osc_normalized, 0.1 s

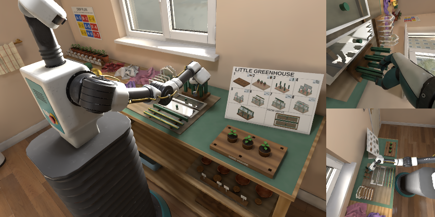R 754 -97 884, 72 -2 -69, 3 100 -1, 29, tips 15 25 124, 24 69 125, 6 69 125, -10 40 66, -22 39 59. Base. Camera -242 -730 1555, 58 58 -58, 64 -76 -13

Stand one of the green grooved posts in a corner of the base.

[0.000, 0.000, 0.000, 0.000, 0.000, 0.000, 0.53, -0.002, 0.028, 0.001, 0.000, -0.020, -0.001, 0.000, -0.032, 0.002, 0.000, 0.000, 0.000, 0.000, 0.000, 0.000, 0.000, 0.000, 0.000]
